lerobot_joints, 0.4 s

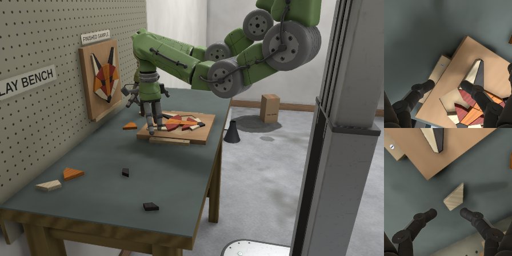R joints 3 24 15 66 132 132 72, 587 -222 56, -1 0 -100, 55 84 -1, 126, tips 18 -100 130, 18 104 128, -18 26 147, -18 -26 147. L joints -24 -4 50 60 131 135 -86, 478 17 65, -2 -1 -100, 50 -87 0, 126, tips 18 90 138, 18 -104 128, -18 -29 147, -18 28 147. Torso joints 796. Base. Camera 142 895 449, 20 -90 -39, -98 -22 0
{"right_j1.pos": 2.8, "right_j2.pos": 24.0, "right_j3.pos": 14.6, "right_j4.pos": 65.7, "right_j5.pos": 131.7, "right_j6.pos": 131.8, "right_j7.pos": 72.3, "right_grip.pos": 100, "right_thumb_x.pos": 18.4, "right_thumb_y.pos": -100.1, "right_thumb_z.pos": 130.1, "right_index_x.pos": 18.4, "right_index_y.pos": 104.0, "right_index_z.pos": 127.8, "right_middle_x.pos": -18.4, "right_middle_y.pos": 26.2, "right_middle_z.pos": 146.7, "right_ring_x.pos": -18.4, "right_ring_y.pos": -25.8, "right_ring_z.pos": 146.5, "left_j1.pos": -24.0, "left_j2.pos": -3.9, "left_j3.pos": 49.6, "left_j4.pos": 59.7, "left_j5.pos": 130.9, "left_j6.pos": 134.8, "left_j7.pos": -86.1, "left_grip.pos": 100, "left_thumb_x.pos": 18.4, "left_thumb_y.pos": 90.1, "left_thumb_z.pos": 138.1, "left_index_x.pos": 18.4, "left_index_y.pos": -103.6, "left_index_z.pos": 128.2, "left_middle_x.pos": -18.4, "left_middle_y.pos": -28.5, "left_middle_z.pos": 147.2, "left_ring_x.pos": -18.4, "left_ring_y.pos": 28.5, "left_ring_z.pos": 147.2, "t1.pos": 795.7, "forward.pos": 0.0, "left.pos": 0.0, "turn_left.pos": 0.0}

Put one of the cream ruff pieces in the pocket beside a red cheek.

{"right_j1.pos": 2.0, "right_j2.pos": 25.4, "right_j3.pos": 13.5, "right_j4.pos": 64.7, "right_j5.pos": 133.3, "right_j6.pos": 129.8, "right_j7.pos": 74.5, "right_grip.pos": 100, "right_thumb_x.pos": 18.4, "right_thumb_y.pos": -100.7, "right_thumb_z.pos": 129.7, "right_index_x.pos": 18.4, "right_index_y.pos": 103.5, "right_index_z.pos": 127.4, "right_middle_x.pos": -18.4, "right_middle_y.pos": 25.6, "right_middle_z.pos": 146.6, "right_ring_x.pos": -18.4, "right_ring_y.pos": -25.9, "right_ring_z.pos": 146.5, "left_j1.pos": -9.1, "left_j2.pos": 0.0, "left_j3.pos": 46.2, "left_j4.pos": 58.9, "left_j5.pos": 130.7, "left_j6.pos": 133.9, "left_j7.pos": -76.3, "left_grip.pos": 100, "left_thumb_x.pos": 18.4, "left_thumb_y.pos": 90.8, "left_thumb_z.pos": 137.8, "left_index_x.pos": 18.4, "left_index_y.pos": -103.5, "left_index_z.pos": 128.3, "left_middle_x.pos": -18.4, "left_middle_y.pos": -28.3, "left_middle_z.pos": 147.2, "left_ring_x.pos": -18.4, "left_ring_y.pos": 28.2, "left_ring_z.pos": 147.1, "t1.pos": 795.7, "forward.pos": -0.1, "left.pos": 0.0, "turn_left.pos": 0.0}
